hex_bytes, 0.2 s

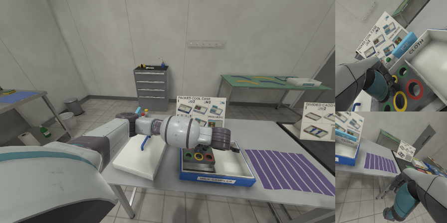R 568 468 -60, 0 100 1, 63 0 78, 60, tips 22 18 153, 30 98 155, 6 98 155. L 196 568 446, -25 97 6, -15 2 -99, 6, tips 21 -43 152, 29 -69 154, 7 -69 154. Base. Head 39 34. Camera 698, 0 56 83, 100 0 0

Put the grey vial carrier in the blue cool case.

8008008008008008007FB80080080080080080080080080081D8078C1800800800FFF800800800800800800800800800800800800800800
